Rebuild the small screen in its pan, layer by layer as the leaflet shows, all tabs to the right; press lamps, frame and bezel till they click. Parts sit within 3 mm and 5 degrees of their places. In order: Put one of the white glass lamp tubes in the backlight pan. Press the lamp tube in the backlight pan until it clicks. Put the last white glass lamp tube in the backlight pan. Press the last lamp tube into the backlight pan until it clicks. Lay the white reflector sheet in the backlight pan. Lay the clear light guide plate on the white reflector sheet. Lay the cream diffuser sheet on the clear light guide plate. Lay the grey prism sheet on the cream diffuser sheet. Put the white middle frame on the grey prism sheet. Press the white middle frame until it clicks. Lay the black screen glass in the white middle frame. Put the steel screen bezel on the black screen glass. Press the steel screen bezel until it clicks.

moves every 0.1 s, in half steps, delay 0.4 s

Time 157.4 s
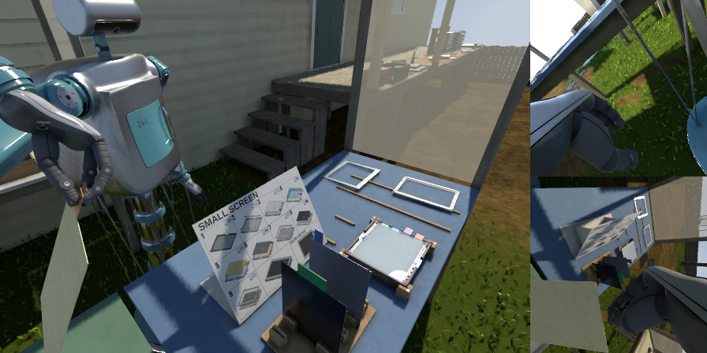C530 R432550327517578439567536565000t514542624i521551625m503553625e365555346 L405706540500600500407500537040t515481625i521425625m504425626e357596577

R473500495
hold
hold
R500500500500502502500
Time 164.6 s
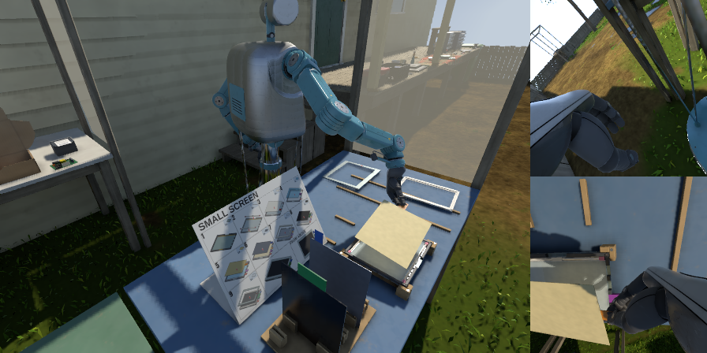C530 R618644443504528404509595528000t514542624i521550625m504553625e557572470 L495706653500600500404500474040t515481625i521425625m504425626e434597654

R496518499499504484500
R495526497498506478500
R495528497496506476500
R498526498495504483500
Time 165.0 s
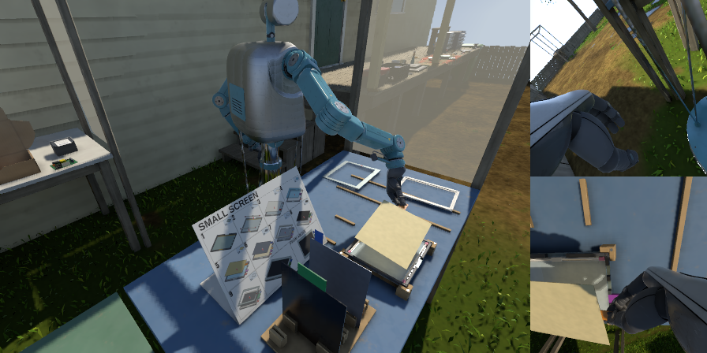C530 R618644443504528404510595528000t514542624i521550625m504553625e557572470 L495706653500600500404500474040t515481625i521425625m504425626e434597654

R500520500496502491500
R500520502497500496500
R500518500
R501516496498500502500
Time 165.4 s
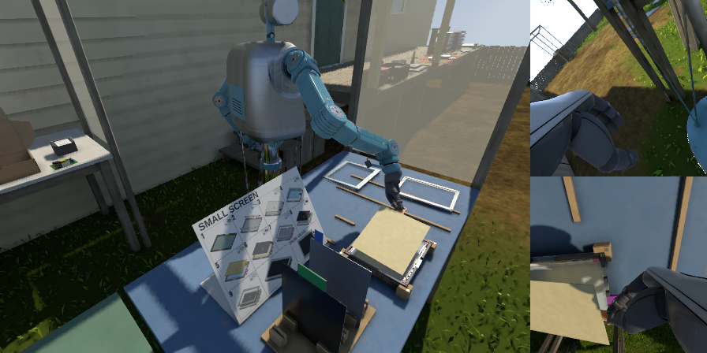C530 R617649443504526403526593526000t514542624i521550625m504553625e553577472 L495706653500600500404500474040t515481625i521425625m504425626e434597654

R504514491499500506500
R503516493502498514500
R502520498508496521500
R500524500512494524500
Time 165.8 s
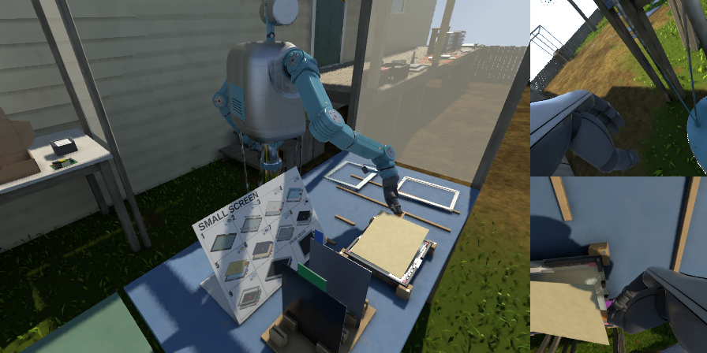C530 R617653442504524403528593524000t514542624i521550625m504553625e553580474 L495706653500600500404500474040t515481625i521425625m504425626e434597654

R500524500511496525500
R498524500504498520500
R497524505498498513500
R497516505
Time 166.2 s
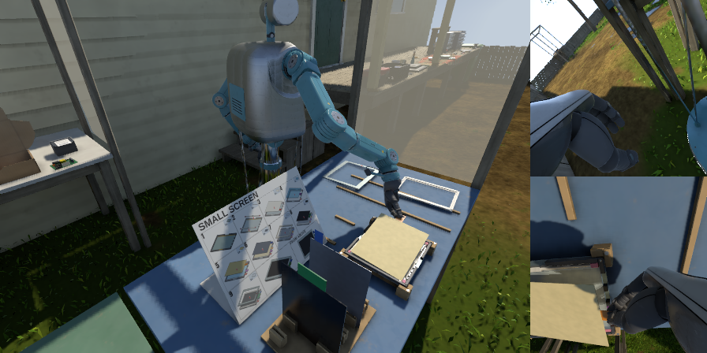C530 R618657441503527404517595527000t514542624i521550625m504553625e558581476 L495706653500600500404500474040t515481625i521425625m504425626e434597654

hold
R500500500500502500500
hold
R500500500500500500500
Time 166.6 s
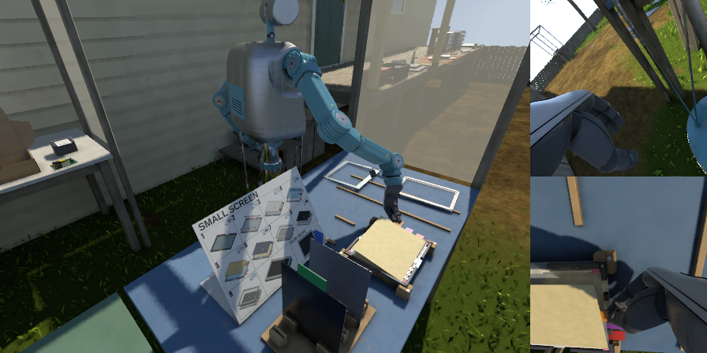C530 R617663442501529404504596529000t514542624i521550625m504554625e561584479 L495706653500600500404500474040t515481625i521425625m504425626e434597654

hold
R502504498498502502500
R505508495497504505500
R505512495497504505500t509534481i498472483
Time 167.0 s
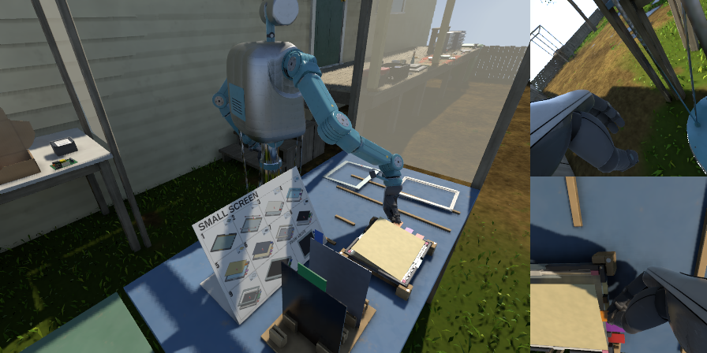C530 R617663442501529404504596529000t514542624i521550625m504554625e562584479 L495706653500600500404500474040t515481625i521425625m504425626e434597654

R504512497496502503500
R502514498497500505500
R502512498497500505500
R504508497496500503500
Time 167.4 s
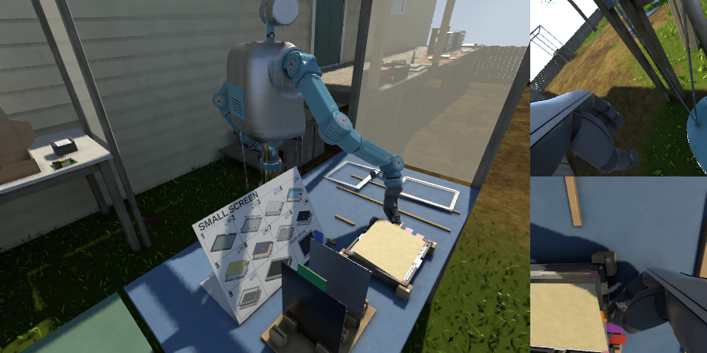C530 R618664441499527404503596527000t514542624i521550625m504553625e564586482 L495706653500600500404500474040t515481625i521425625m504425626e434597654

Rt506527487i498478488m500494497
Rt502510497i499492497m500498499
Rt500499500i500501500m500501500
Rt500499500m500502500
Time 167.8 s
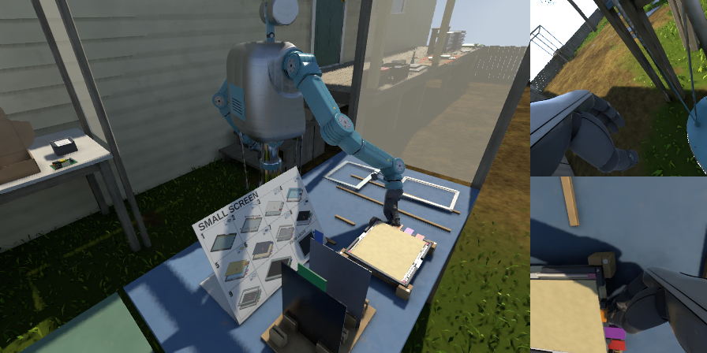C530 R618666442497525403501597525000t515542624i521551625m505552624e566589485 L495706653500600500404500474040t515481625i521425625m504425626e434597654

Rt500499499i500502500m500502500
Rt500499499i500503500m500503500
Rt500496499i500507500m500505500
Rt500496500i500509500m500503500
